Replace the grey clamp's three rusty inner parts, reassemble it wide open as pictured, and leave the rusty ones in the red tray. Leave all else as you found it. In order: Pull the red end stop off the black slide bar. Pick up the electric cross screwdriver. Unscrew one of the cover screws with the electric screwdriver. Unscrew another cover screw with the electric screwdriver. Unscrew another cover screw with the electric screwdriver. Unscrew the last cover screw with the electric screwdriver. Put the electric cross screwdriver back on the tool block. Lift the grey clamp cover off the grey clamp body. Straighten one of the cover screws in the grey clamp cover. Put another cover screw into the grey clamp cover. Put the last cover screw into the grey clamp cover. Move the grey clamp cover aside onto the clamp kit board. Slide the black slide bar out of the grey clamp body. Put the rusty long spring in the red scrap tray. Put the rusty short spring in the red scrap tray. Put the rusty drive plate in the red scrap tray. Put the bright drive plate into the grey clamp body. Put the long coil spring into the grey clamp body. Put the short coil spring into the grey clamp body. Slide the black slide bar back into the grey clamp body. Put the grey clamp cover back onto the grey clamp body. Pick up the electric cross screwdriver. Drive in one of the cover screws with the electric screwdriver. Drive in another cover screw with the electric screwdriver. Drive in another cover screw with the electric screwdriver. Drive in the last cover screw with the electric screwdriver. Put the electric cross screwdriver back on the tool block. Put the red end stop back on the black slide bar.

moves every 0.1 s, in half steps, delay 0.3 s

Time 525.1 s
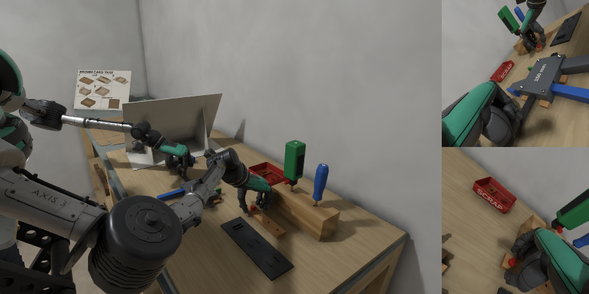C524 R526619407506600504585493553036t515522624i521573625m504573625r488573622l473575609e474563312 L468619454526597497404526510000t521456580i518459622m507457574r490460566l477462559e349567468

Rt500504500i500495500m500495500r500495500l500495500
Rt500504500i500495500m500495500r500494500l500495500
Rt500504500i500495500m500497500r500494500l500495500 Li499499500
Rt500504500i500495500m500499499r500494500l500495500
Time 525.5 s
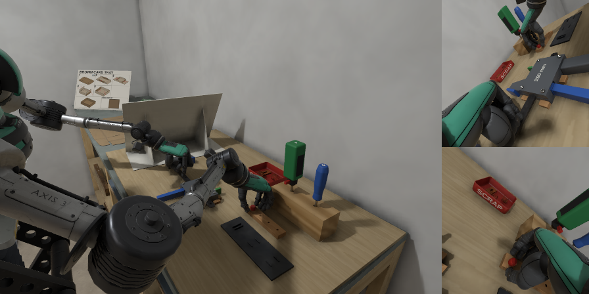C524 R527619407506600504585493553024t515527624i521566625m504566625r488567622l473568609e474563313 L468619454526597497404526510000t521456580i518459622m507457574r490460566l477462559e349567468

Rt500504500i500494500r500494500l500495500 Li499498500
Rt500505500i500499499r500494500l500495500
Rt500505500r500494500l500495500
Rt501505499i499495499m500499500r500499500l500498500 Li499499501
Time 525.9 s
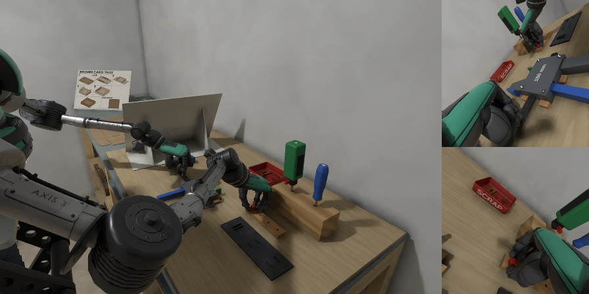C524 R527619407506600504584493553016t515531624i521561626m504564626r488559622l472562609e474563313 L468619454526597497404526510000t521456580i518459622m507457574r490460566l477462559e349567468

Rt501508497i499492498m500498499
Rt501510496i499491498m500497499 Li499497501
Rt501511496i500491497m500497499l500499500 Li499498501
Rt502513496r500499500
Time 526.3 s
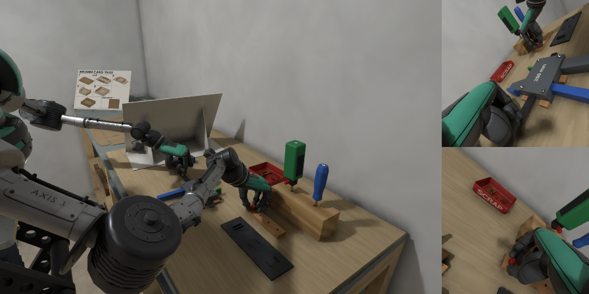C524 R526618407506600504584493553012t515534625i521560625m504563625r488552622l472556609e474562312 L468619454526597497404526510000t521456580i518457622m507457574r490460566l477462559e349567468

Rt502514496i499491498m500498500 Li499498501
Rt502515495i499491497
hold
Rt503518494i499489496m500497499l500499500
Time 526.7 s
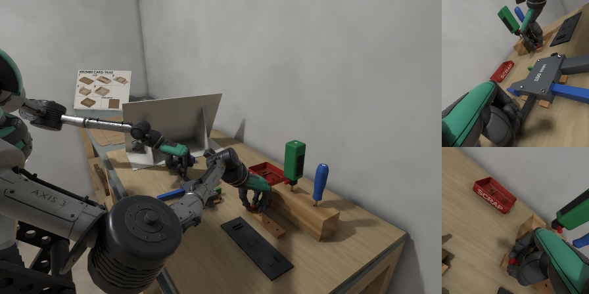C524 R526619407506600504585493553009t514534624i522558625m504560624r488554622l472556609e474563313 L468619454526597497404526510000t521456580i518455623m507457574r490460566l477462559e349567468

Li500500499
Rt503520493i499488496
R500500500
R498498501 Li500502500
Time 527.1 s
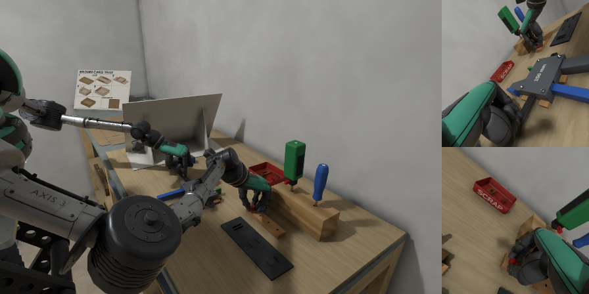C524 R526619407506600504585493553008t514535624i521557626m504559624r488553622l472555609e474563313 L468619454526597497404526510000t521456580i518455623m507457574r490460566l477462559e349567468

R498496501 Li499498501
R501494502t503516494 Li500503499
R501492502t503512496i499489496 Li500503499
R500488500 Li500502499
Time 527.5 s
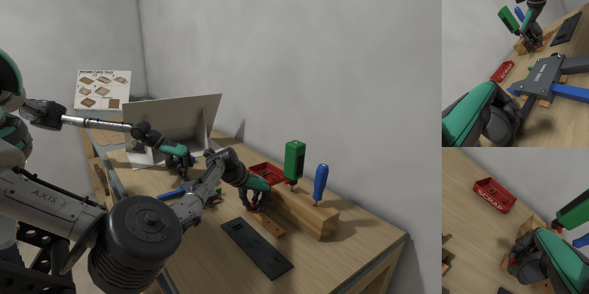C524 R526618407506600504585493553007t514536624i522557626m504560625r488553622l472554609e474563312 L468619454526597497404526510000t521456580i518456623m507457574r490460566l477462559e349567468

R500484500t503515495 Li501504498
R500484500t503513496
R500486500
R500488500
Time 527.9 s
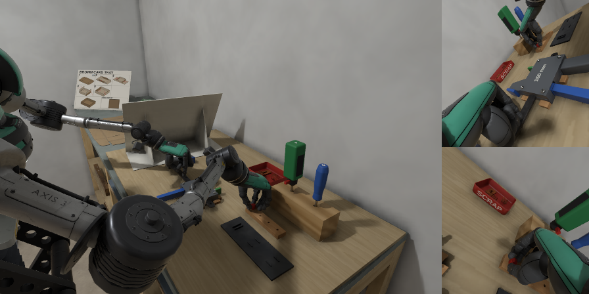C524 R526617407506600504585493553007t514536624i522557626m504560625r488553622l472554609e474562312 L468619454526597497404526510000t521456580i518458622m507457574r490460566l477462559e349567468

R500490500
R500494500
hold
Li500501500
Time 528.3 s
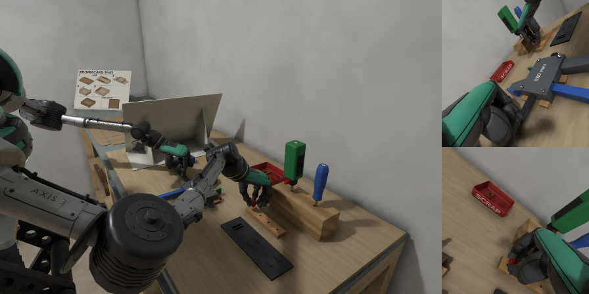C524 R526614407506600504584493553007t514536624i522557626m504560625r488553622l472554609e475561312 L468619454526597497404526510000t521456580i519461621m507457574r490460566l477462559e349567468

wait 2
R477496503
R457494506
R442494508503500501500 Li499499500
R436494509
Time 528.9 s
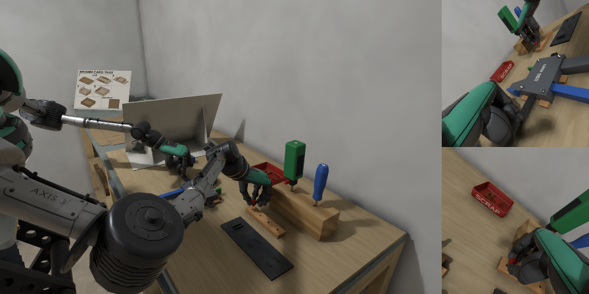C524 R526614407506600504585493553007t514536624i522557626m504560625r488553622l472554609e475561312 L468619454526597497404526510000t521456580i519461621m507457574r490460566l477462559e349567468

R432496510501502502500 Li499498501
R432494510501502502500t504512496i498489496 Li499496502
R431494511 Li498495502
R434494510501500502500t504514495i498488495m501496498e495506504 Li498495502
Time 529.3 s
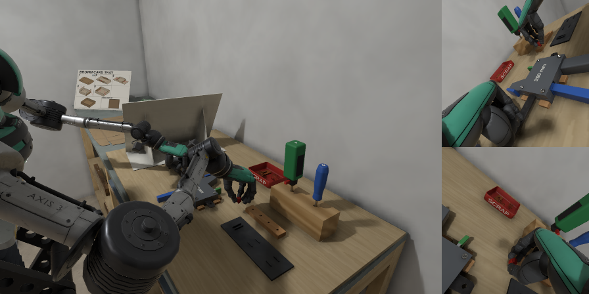C524 R513612409506600505585492553007t514536624i522557626m504560625r488553622l472554609e474563310 L468619454526597497404526510000t521456580i519461621m507457574r490460566l477462559e349567468

R441498509501502502500t504512496i499489496m501497499e496504506 Li498495502
R451502509t504514496i499488496
R469512505501500502500t503513496i499489496 Li499498500
R486518502
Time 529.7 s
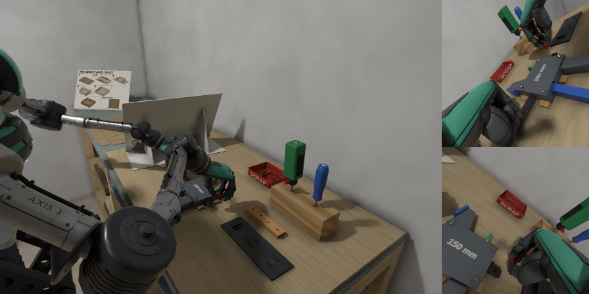C524 R500611412505600506585493552008t514535624i521557626m504559624r488553622l472554609e472566310 L468619454526597497404526510000t521456580i518455623m507457574r490460566l477462559e349567468

R496514500 Li499498500
Li499500500
Li499496501
Li500503499
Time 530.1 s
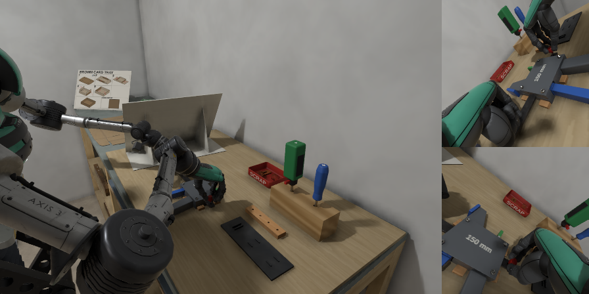C524 R494614413504600506585493551008t515535624i521557626m504559624r488553622l472554609e471567311 L468619454526597497404526510000t521456580i517453623m507457574r490460566l477462559e349567468

Li499499500
Li501506498
Li501506498
Li500503499
R500500500 Li500504498
R503504501 Li501505498
R504508500
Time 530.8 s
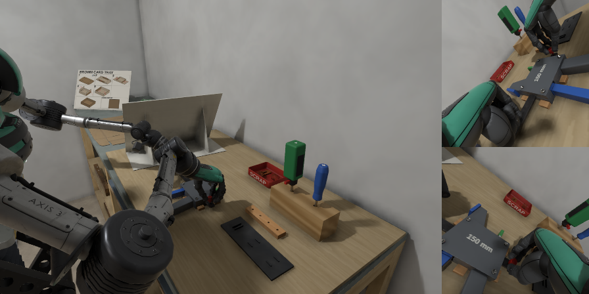C524 R494614413504600506585493552008t515535624i521557626m504559624r488553622l472554609e471567311 L468619454526597497404526510000t521456580i518456623m507457574r490460566l477462559e349567468

Li501504498
R500502500
Li499500500
Li499492504
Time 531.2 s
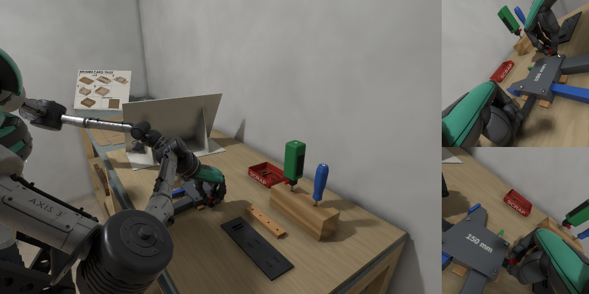C524 R494615413504600506585493552008t515535624i521557626m504559624r488553622l472554609e471568311 L468619454526597497404526510000t521456580i519461621m507457574r490460566l477462559e349567468

Li498491505
Li498491504
Li499494502
R500500500
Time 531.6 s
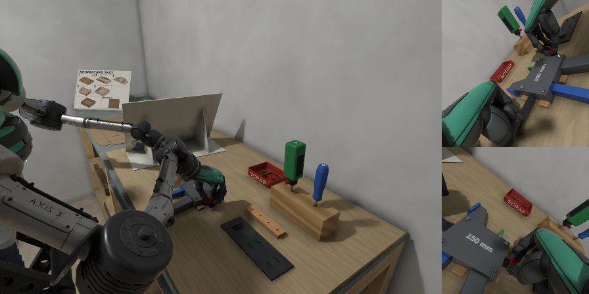C524 R494615413504600506585493552008t515535624i521557626m504559624r488553622l472554609e470568311 L468619454526597497404526510000t521456580i518459622m507457574r490460566l477462559e349567468

hold
R500502500
Li499497501
R500504500 Li499496501
R500504500t499508498i500496499m500494497r500499500 Li499497501
R500506500t500507497i500497499m499500500
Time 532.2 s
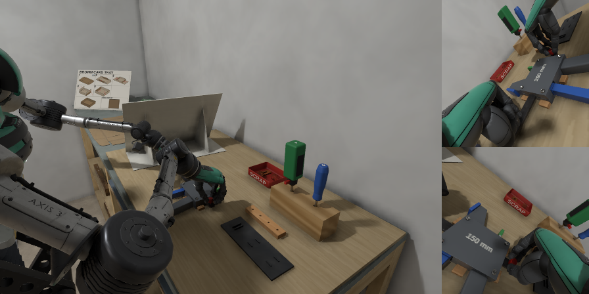C524 R494616413504600506585493552008t515535624i521556626m504559625r488553622l472554609e470568311 L468619454526597497404526510000t521456580i518453624m507457574r490460566l477462559e349567468

Rt499497501i501502501m499502502r500498500l500499500 Li500499500
R499502498t499501501i501499501m500500502
Rt499501502m500497502 Li500501500
R500500500t500503501i500498500m500496500 Li500498501
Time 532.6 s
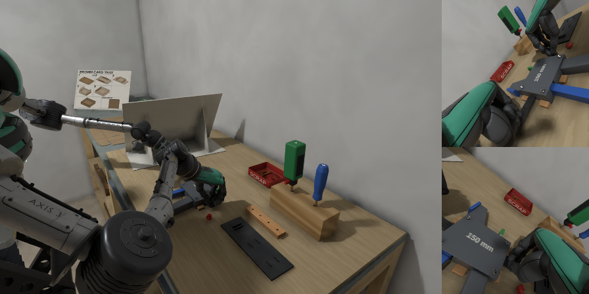C524 R494617413504600506585493552000t516541623i520551624m504556623r488552622l472554609e470568312 L468619454526597497404526510000t521456580i517451625m507457574r490460566l477462559e349567468

Rt500503500m500495500
Rt500506498i499496499m500498499 Li500502499
R500500500t501514495i499492497m500498499 Li500503499
Rt501512496
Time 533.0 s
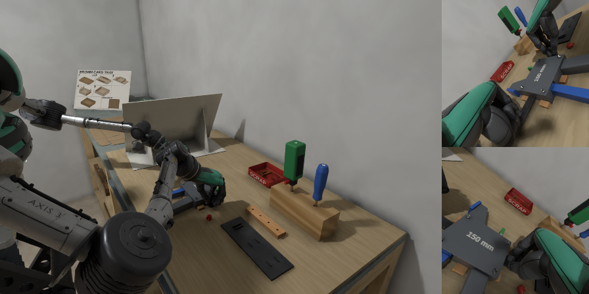C524 R494617413504600506585493552000t515540625i522552626m504555626r488551622l472553609e470568311 L468619454526597497404526510000t521456580i517451625m507457574r490460566l477462559e349567468

R501496497t501504499i500496499m500501500 L500500500i500501500
R503480492 Li500502499
R505468487497502499500
R505472487491512500500m500499500
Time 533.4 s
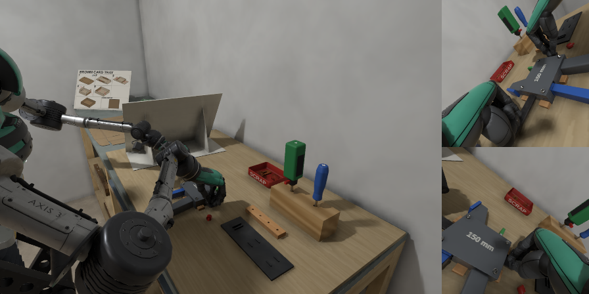C524 R494617413504600506585493552000t514544624i521552626m504552625r488551622l472553609e470568311 L468619454526597497404526510000t521456580i517451625m507457574r490460566l477462559e349567468

R502484490482520499500
R501492493478526499500 Li499496501
R501494493475528498500t501503499i499497499
R500496491475528498500
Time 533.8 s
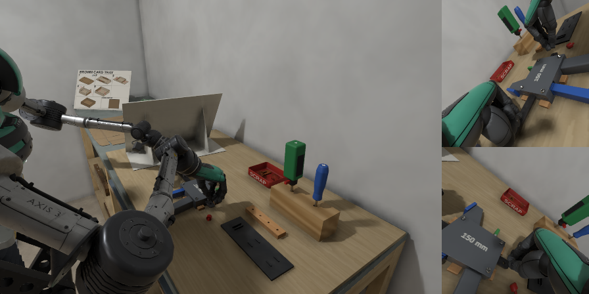C524 R495612410505600503587494549000t514543624i522552626m504553625r488551622l472553609e471567311 L468619454526597497404526510000t521457580i518455623m507457574r490460566l477462559e349567468

R500498489473526499500 Li500498501
R500498489473528499500
R500498491475528498500
R500500489475528498500 Li499498501
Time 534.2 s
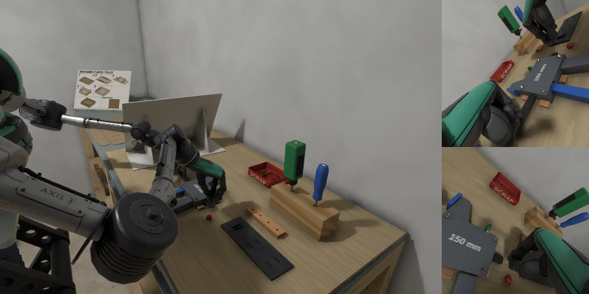C524 R495611408504599486595500531000t514542625i521551626m504552625r488551622l472553609e471567321 L468619455526597497404526510000t521457580i518455624m507457574r490460566l477462559e349567468

R501498488475528498500i500498499
R501498488475526498500t501504498e495478553
R500500491473526499500e508450553 Li500499500
R500502489473526499500e519422557
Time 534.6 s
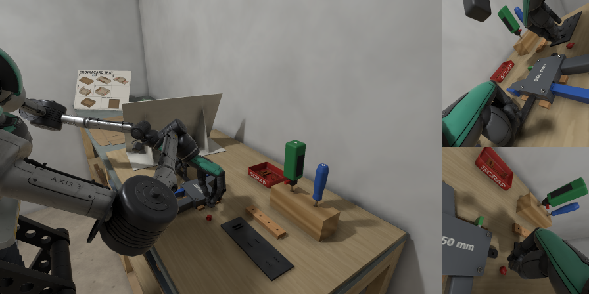C524 R495611405500595468599504511000t514542625i521551626m504552625r488551622l472553609e469566333 L468619454526597497404526510000t521456580i517453624m507457574r490460566l477462559e349567468

R503500488475526498500e513420558
R505498487479524498500e500438550 Li500498501
R502496490484520498500e492458541
R502498495e495478522
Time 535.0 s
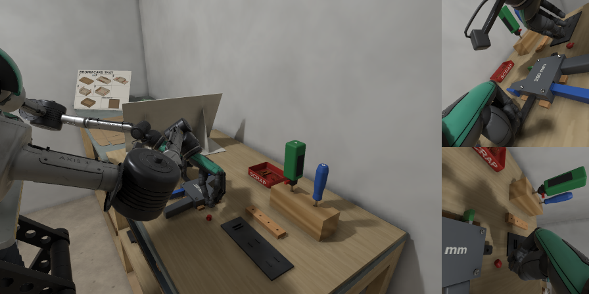C524 R495611402493587451600503491000t514541624i521549625m504552625r488551622l472553609e470556344 L468619454526597497404526510000t521456580i518454624m507457574r490460566l477462559e349567468

Rt501505498
Ri501500500 Li499499500
hold
Rt501504499i501501500
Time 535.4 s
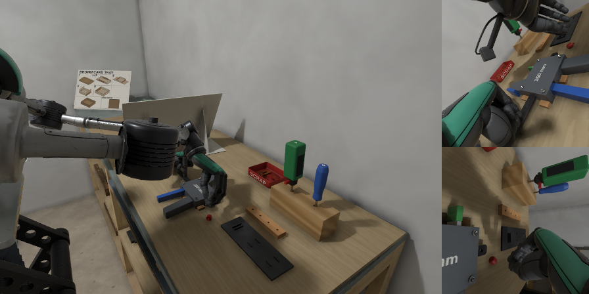C524 R495610400487581443597500477000t514541624i521549625m504552625r488551622l472553609e470547352 L468619455526597497404526510000t521456580i518453624m507457574r490460566l477462559e349567468

Rt500497501i501511503m501497497r500499499
Rt500478503i501527504m501489483r502490490l503495497 Li500498501
Rt499467503i497546501m502487464r503483469l509485483
Rt501457499i493546495m501495458r502489454l509483464
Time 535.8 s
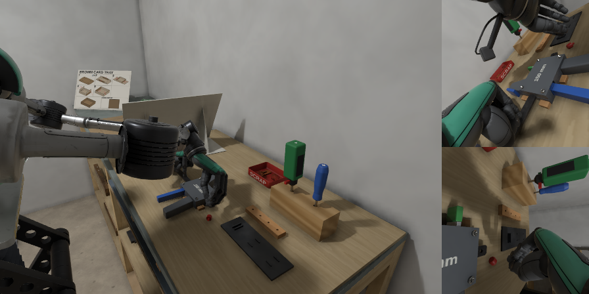C524 R495610400487581443597500477000t514541624i522550625m504552625r488551622l472553609e470547352 L468619454526597497404526510000t521456580i518454624m507457574r490460566l477462559e349567468

Rt501465496i495527496r500501459l503493459
Ri496515495l499501470
Rm500502496l499503489 Li499499500
Ri499505498m500502497r500501498l501500498
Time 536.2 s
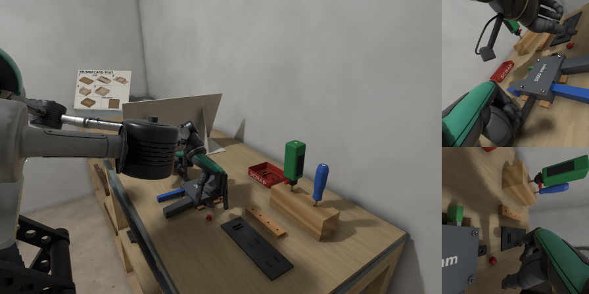C524 R495610400487581443597500477051t514502626i518597627m506540582r491534580l481536582e470547352 L468619454526597497404526510000t521456580i518453624m507457574r490460566l477462559e349567468

Rl500500498
Rt501500500l500501497
Rt501510502i499494501 Li500498501
Rt500515502i499488501
Rt500515501
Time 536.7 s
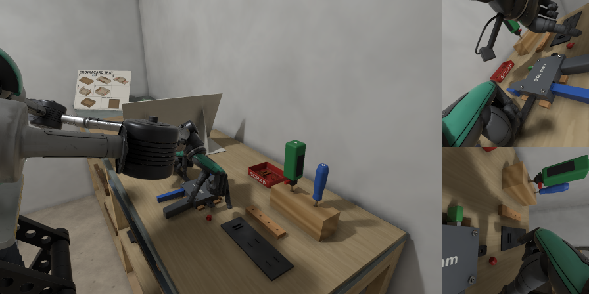C524 R495610400487581443597500477070t514488623i516603625m506544574r490540567l479538562e470547352 L468619454526597497404526510000t521456580i518454624m507457574r490460566l477462559e349567468

Rt500510500i500495499
Rt500509499i500493499
Rt500510500i500491500 Li499499500
Rt500511500i500490500
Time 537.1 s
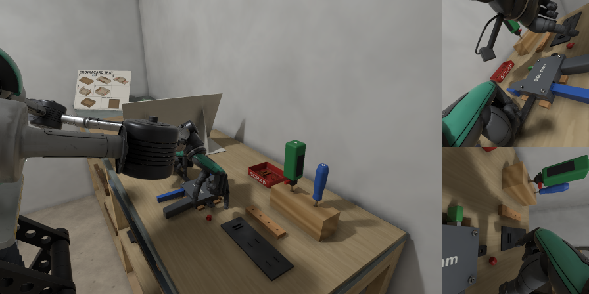C524 R495610400487581443597500477051t515502625i515591626m506544574r490540566l479539559e470547352 L468619454526597497404526510000t521456580i518453624m507457574r490460566l477462559e349567468

Rt500511500i500489500
Rt500509500i500489500 Li500501500
Rt500508500i500494500 Li499500500
Rt500502500i500494500 Li500501500
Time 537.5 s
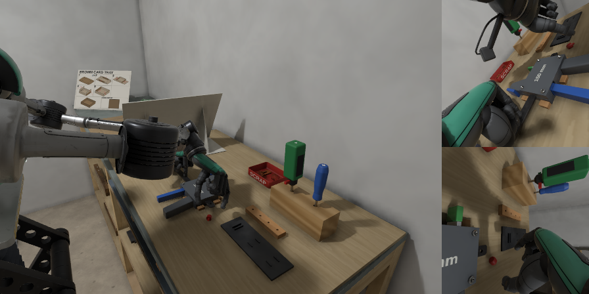C524 R495610400487581443597500477034t515514625i515582626m506544574r490540566l479539559e470547352 L468619454526597497404526510000t521456580i517452624m507457574r490460566l477462559e349567468

Ri500498500 Li499500500
Rt501505499i501490498m500500499r500500499 Li500499500
Rt500502500i500498500m500499500r500501500
R500504500m500500501
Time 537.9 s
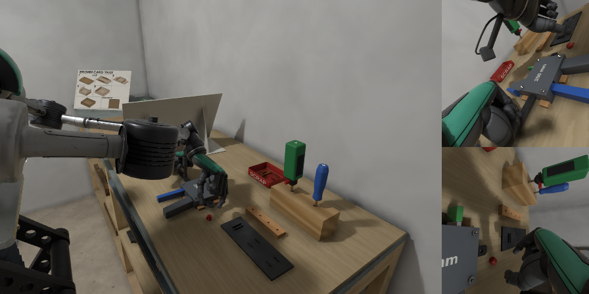C524 R495610400487581443597500477019t515523625i515572626m506544574r490540566l479539559e470547352 L468619454526597497404526510000t521456580i517453624m507457574r490460566l477462559e349567468

R500514500i499503500m500500501 Li499498501
R498522501 Li499497501
R500526500 Li500498501
R500524500r500499500 Li500501500
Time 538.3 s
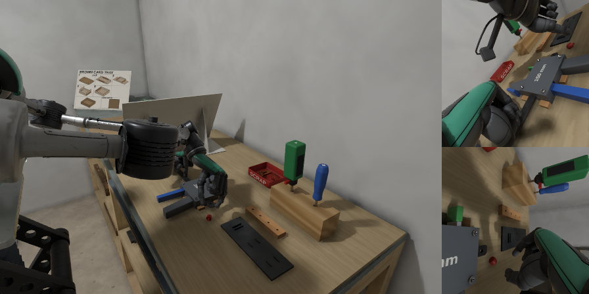C524 R495610400487581443597500477015t515525624i516568626m506543574r490541566l479539559e470547352 L468619454526597497404526510000t521456580i517452624m507457574r490460566l477462559e349567468

R499524498
R499518498 Li500503499
R500508500
hold
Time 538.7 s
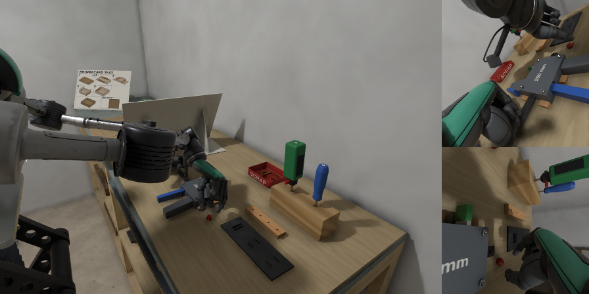C524 R495615400487581443597500477016t515525625i515569625m506544574r490541566l479539559e468549353 L468619454526597497404526510000t521456580i517450625m507457574r490460566l477462559e349567468

Li500502499
hold
Li500502499
Li500502499
Li500501500
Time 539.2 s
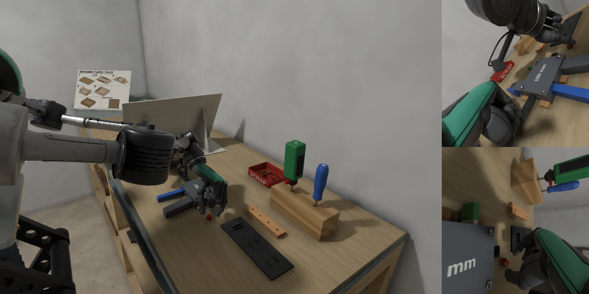C524 R495618400487581443597500477016t515525625i515569625m506544574r490540566l479539559e467550353 L468619454526597497404526510000t521456580i517453624m507457574r490460566l477462559e349567468

hold
R500506500 Li500501500
R499518498 Li500499500
R497524499 Li500498500
R497520499
R500514500 Li500498501
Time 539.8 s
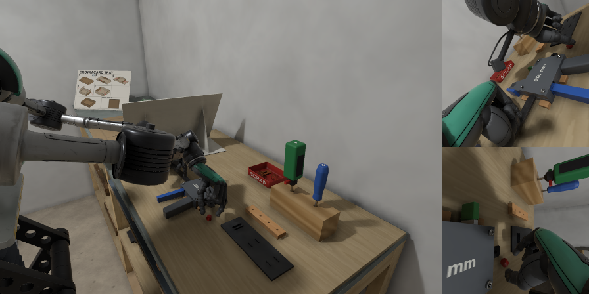C524 R495618400487581443597500477016t515525625i515569625m506544574r490540566l479539559e467551353 L468619454526597497404526510000t521456580i518454624m507457574r490460566l477462559e349567468

hold
hold
hold
Rt502500500i500500501 Li499499500
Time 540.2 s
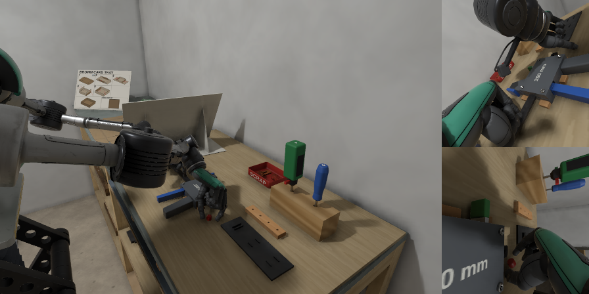C524 R495622400487581443597500477016t514524625i515568625m506544574r490540566l479539559e466552354 L468619454526597497404526510000t521456580i518455624m507457574r490460566l477462559e349567468

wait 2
Rt503501500i501501500
Li500498501
hold
R500502500i500501500
R500502500500500500500t501505500i500495500
hold
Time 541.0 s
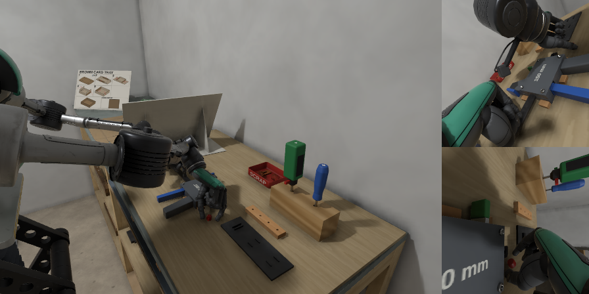C524 R495622400487581443597500477016t514525624i515568625m506543574r490540566l479539559e465552354 L468619454526597497404526510000t521456580i518454624m507457574r490460566l477462559e349567468

Rt500506500
Rt501506500i501494500 Li499499500
Rt501505500i501494500
R500502500t501505500i501493500
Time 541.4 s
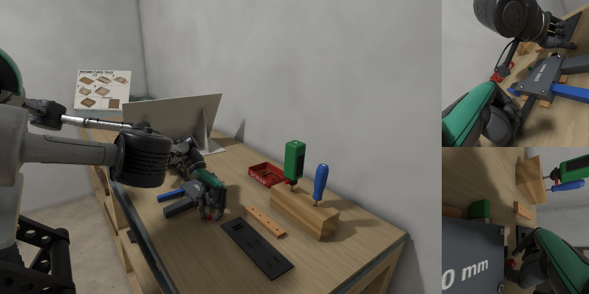C524 R495622400487581443597499477012t514528625i515566626m506543574r490540566l479539559e465552354 L468619454526597497404526510000t521456580i518453624m507457574r490460566l477462559e349567468

Rt500505500i501491499
Rt500505500i501491499 Li500498501
Rt500502499i501494498
Rt501506498i502490497m500500499r500501499l500500499
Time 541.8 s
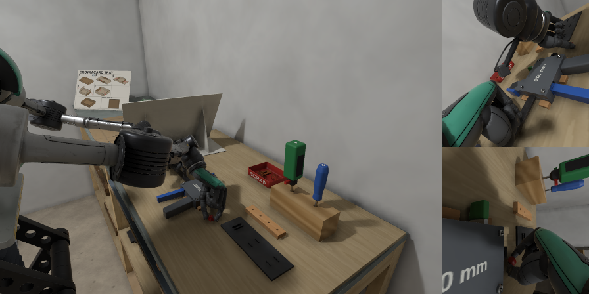C524 R495622400487581443597499477005t515533625i515563627m506543574r490540566l479539559e465552355 L468619454526597497404526510000t521456580i518454624m507457574r490460566l477462559e349567468

Rt501511496i502486495m500500497r500500497l500500497
Rt502513496i503485496l501500497
Ri503485495m500500497r500500497
Rm500500497r500500497l501501498
